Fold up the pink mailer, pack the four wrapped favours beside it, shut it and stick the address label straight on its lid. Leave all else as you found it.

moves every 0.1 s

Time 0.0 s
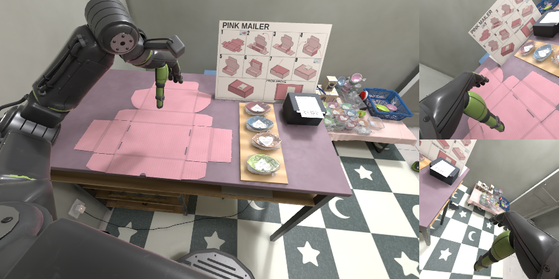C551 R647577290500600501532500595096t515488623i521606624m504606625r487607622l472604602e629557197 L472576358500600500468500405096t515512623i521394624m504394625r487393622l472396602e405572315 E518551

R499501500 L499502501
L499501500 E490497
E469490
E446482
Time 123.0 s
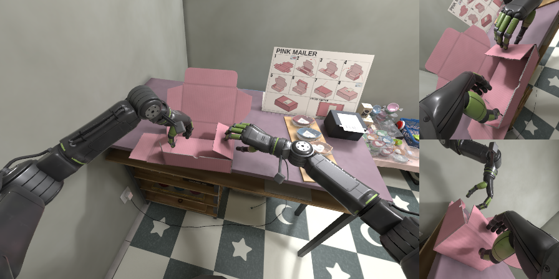C545 R523618367444566550432429517049t515514624i521578625m504579625r487580621l473582609e602600279 L474612364487599503437494423048t515485625i521423625m504422626r487422622l472424609e407584304 E503546

Ri500496500 L487498515521521505500t500491500i500505500m500506500r500505500l500504500
L487498515521522506500t500501500i500501500m500501500r500504500
L487499515521522506500t501490498i500507499m500504499
L487503516520522505500t500497500i500502500m500502500
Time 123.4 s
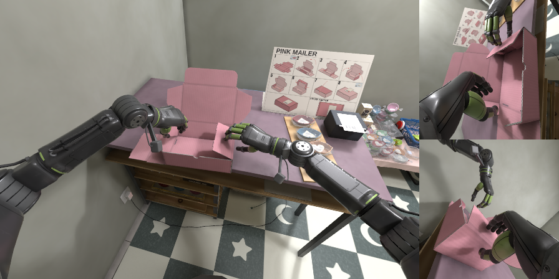C545 R523618367444566550432429517049t515514624i521578625m504579625r487580621l473582609e602600280 L468609372486589542413509452032t515478624i521431625m504430625r487431622l472429609e398584298 E503546

Ri501497499 L486507517520521505500t501486497i500506499m500504499
L485510518520521506500t499501500i500498500m500499500
L486511518520521506500
Ri500497500 L487509518518519505500i500497501e481487486
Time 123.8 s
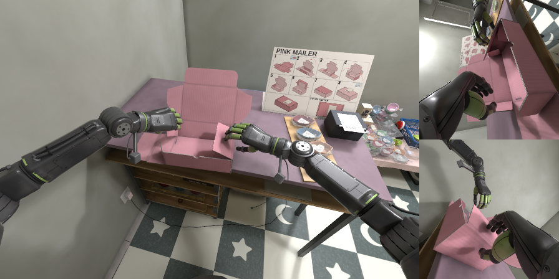C545 R523618367444566550432429517050t515514624i521579625m504579625r487580621l473582609e602600280 L463611379495574567403511481022t515470623i521434625m504432625r487431622l472429609e392583292 E503546

L488508516516517504500t500503501e484487489
L488507515515515504500e488496488
L489507515514515504500e495511487
R500504503 L489507515514515504500e501522486
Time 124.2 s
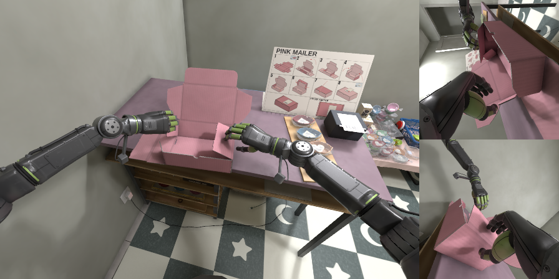C545 R523618367444566550432429517050t515514624i521579625m504579625r487580621l473582609e602600280 L458613386512555583401506510028t515475624i521432626m504431625r487431622l472429609e391584291 E503546

Ri501497501 L490507514513513504500e503523486
L493505509509508503500e497511488
hold
Ri500498500
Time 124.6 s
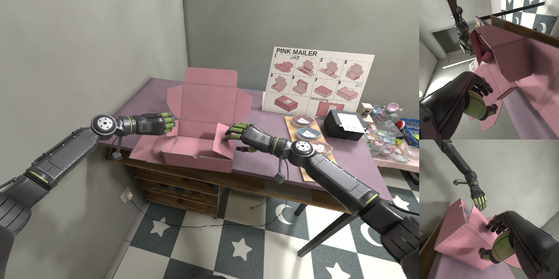C545 R523618367444566550432429517049t515514624i521578626m504579625r487580621l473582609e602600279 L456614388521545587403500523028t515475624i521432626m504431625r487431622l472429609e395591290 E503546

hold
L500505504t500498500i500502500r500503500l500504500
Ri500499499 L503513506t501486497i500508498m500503499
L506521508501500499500t500498500i500502500m500501500r500503500
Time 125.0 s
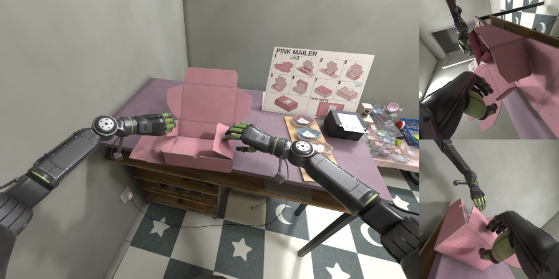C545 R523618367444566550432429517049t515514624i521578626m504579625r487580621l473582609e602600280 L456615389521544587403500523026t515474624i521433626m504431625r487433622l472431609e396592290 E503546

L506524508502500499500t501485496i500508498m500505499
L506523508t500503501i500499501m500499501
Ri501499500 L505520508502500500500t501489497i500506498m500503499
L504517507t499508502i500496501m500500501
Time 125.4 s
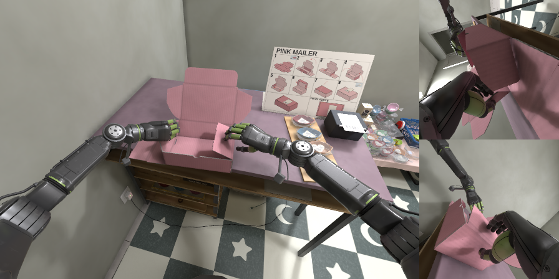C545 R523618367444566550432429517050t515514624i521579625m504579625r487580621l473582609e602600279 L460624391522542588403500524013t516464623i521439625m504434625r487435622l472433609e402598291 E503546

L503515506
L502513505501499500500
L500509504
L499505504500500500500
